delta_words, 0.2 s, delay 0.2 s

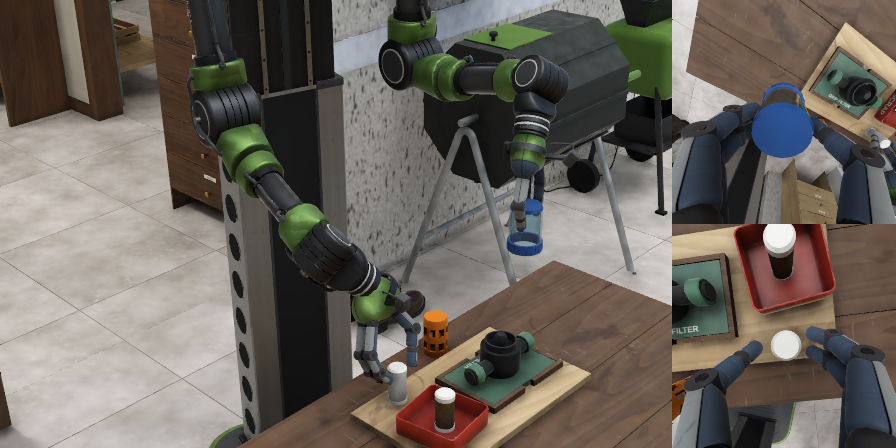R 63 968 1424, 26 92 -29, -74 0 -67, 47, tips 0 -33 145, 12 32 147, -12 32 146. L 303 813 1653, 0 100 0, -38 0 -93, 48, tips 0 32 145, 12 -33 146, -12 -32 146. Base. Camera 1844, -2 44 90, 100 4 0

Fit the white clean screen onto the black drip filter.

R down 1 close 31t500516500i500482500m500484500 L right 0 close 15t500467487i500529491m500528491 B500500500
